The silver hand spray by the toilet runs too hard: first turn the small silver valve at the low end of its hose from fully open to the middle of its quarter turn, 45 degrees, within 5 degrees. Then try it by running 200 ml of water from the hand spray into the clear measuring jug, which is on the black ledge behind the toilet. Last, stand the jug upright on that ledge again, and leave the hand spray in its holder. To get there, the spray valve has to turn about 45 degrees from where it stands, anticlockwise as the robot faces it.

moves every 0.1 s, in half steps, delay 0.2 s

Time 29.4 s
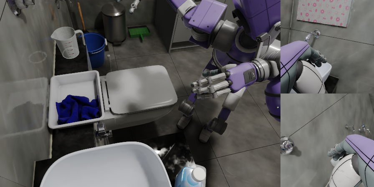C554 R485594424427549452444498583096t515488623i521606624m504606625r487607622e525602493 L546604341421557525553540575096t515512623i521394624m504394625r487393622e629639304

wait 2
R497504495504498499500
R496508488509494497500
R494512481514488496500e486506491
R489518475521484494500e481508487
R487524470527480494500e478510484
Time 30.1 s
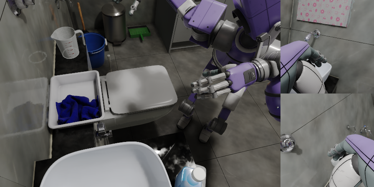C554 R485595422430553451440494580096t515488623i521606624m504606625r487607622e524602492 L546604341422557525553540575096t515512623i521394624m504394625r487393622e629639304

R485530461532474494500e475512481
R485534457536470493500e471516478
R483542455542466493500e469518473
R485548451547464492500e465520472
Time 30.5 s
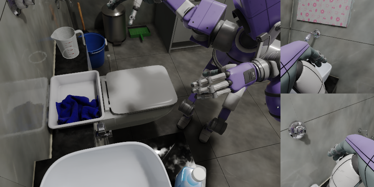C554 R482603413444569455424479562096t515488623i521606624m504606625r487607622e519604488 L546604342422557525553540575096t515512623i521394624m504394625r487393622e629639304

R486556447551458492500e464524469
R487564445553454492500e463534467
R488568446554452495500e465536465
R490572446556448497500e468540464
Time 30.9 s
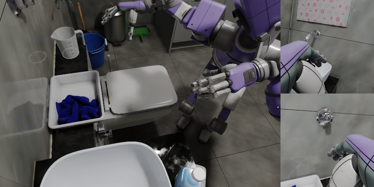C554 R480615404458585467410468530096t515488623i521606624m504606625r487607622e511610481 L546604341422557525553540575096t515512623i521394624m504394625r487393622e629639304

R492578449558444498500e470546465
R493582451559444499500
R497588453559440500500e477550463
R499592453558438502500e483554469
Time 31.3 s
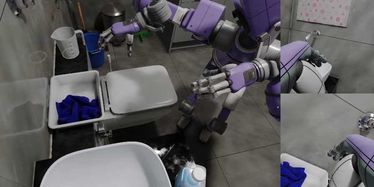C554 R478631394468595492408467479096t515488623i521606624m504606625r487607622e504620473 L546604342422557524553540575096t515512623i521394624m504394625r487393622e629639304

R502590461555438506500e487558468
R506594464555436506500e492564474
R507594466551436506500e497564476
R509590467548436507500e501566477
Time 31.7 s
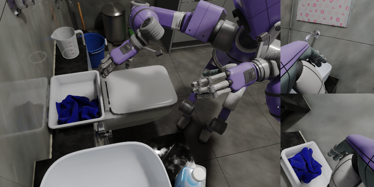C554 R478651386464592516430485430096t515488623i521606624m504606625r487607622e501633466 L546604342422557525553540575096t515512623i521394624m504394625r487393622e629639304

R512590470546436509500e506566477
R513586473541438511500e511562478
R517586474539440511500e515566486
R520580477534444511500e518560485
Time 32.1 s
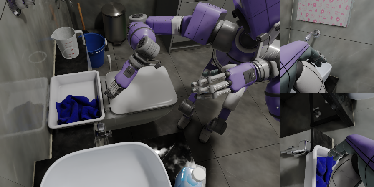C554 R480670380448582525470510405096t515488623i521606624m504606625r487607622e502647462 L546604341422557525553540575096t515512623i521394624m504394625r487393622e629639304

R521576480532446511500e521556488
R523570482528448511500e523552493
R522562484524452510500e525548496
R521556486522458509500e523542495
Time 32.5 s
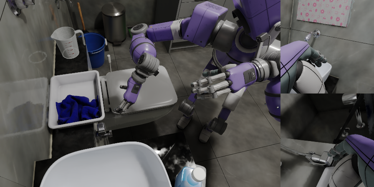C554 R484686375433571520506532405096t515488623i521606624m504606625r487607622e506659459 L546604341422557525553540575096t515512623i521394624m504394625r487393622e629639304

R521548488518462510500e522536497
R520544490514466509500e522532499
R518534491513472506500e518526497
R515526492509480505500e514520496
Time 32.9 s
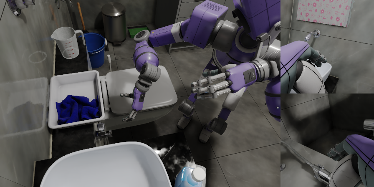C554 R488697372423564507531547417096t515488623i521606624m504606625r487607622e511667458 L546604341422557525553540575096t515512623i521394624m504394625r487393622e629639304

R512522496507484504500e511516499
R507514498504490501500e508510501
R503506499502496501500
hold
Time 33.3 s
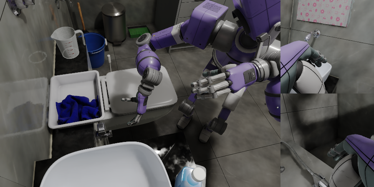C554 R490701371421562502538551423096t515488623i521606624m504606625r487607622e514671458 L546604341422557525553540575096t515512623i521394624m504394625r487393622e629639304

R500500500
R500500500500500500500
hold
R500504500 L500504500e493510502
R500518500e491506501 L499518497e479536506
R500536500e485516501 L497536497e464560507
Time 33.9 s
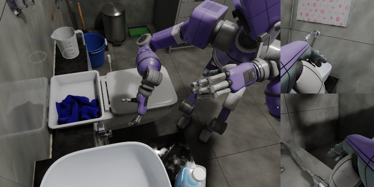C554 R490701371421562502538551423096t515488623i521606624m504606625r487607622e514671458 L547604341422557525553540575096t515512623i521394624m504394625r487393622e629640304

R498548499e483528501 L497548497e460574508
R500556500e487536502 L498556499e461580508
R500552500e487536500 L500554500e465570505
R500548500e487536500 L500546500e468560502
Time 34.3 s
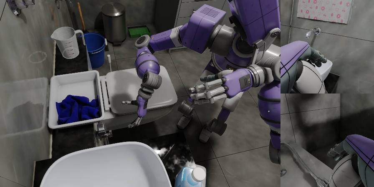C554 R490711371421562502538551423096t515488623i521606624m504606625r487607622e511677458 L546614341422557525553540575096t515512623i521394624m504394625r487393622e622655305

R500544500e488536498 L500542500501500498500e466552501
R500538500e488532498 L500538500e466548501
R500536500e486530498 L501538503500500500500e465548503
R500528500e484526499 L501530504e461540502
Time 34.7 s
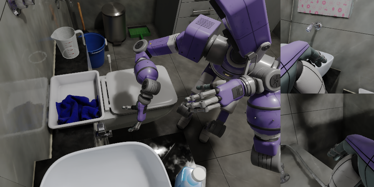C554 R490721371421562502538551423096t515488623i521606624m504606625r487607622e508684458 L546624341422557525553539575096t515512623i521394624m504394625r487393622e614667306

R500516500e484516499 L503516505e461526504
R500504500 Le475510506
hold
L500500500
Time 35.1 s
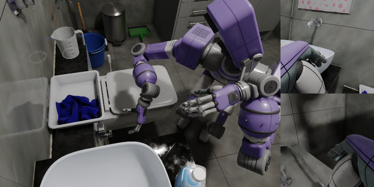C554 R490725371421562502538551423096t515488623i521606624m504606625r487607622e505688458 L546628341422557525553540575096t515512623i521394624m504394625r487393622e607673307

hold
hold
R497504501498500499500t500506501i500494501m500494500r500494500
R491512501497502497500t500511501i500489501m500488500r500488500
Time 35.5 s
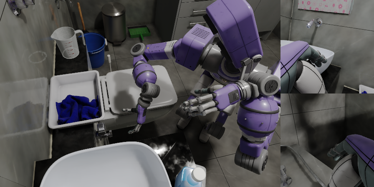C554 R490725371421562502538551423096t515488623i521606624m504606625r487607622e506687458 L546627342422557525553540575096t515512623i521394624m504394625r487393622e607673307

R482526503494506492500t500511501i500488501m500488500r500488500
R475542504489512488500t500512500i500488500m500488500r500488500
R468552506486514485500t500512500i500489500m500488500r500488500
R465556505485514482500t500512500i500489500m500488500r500488500
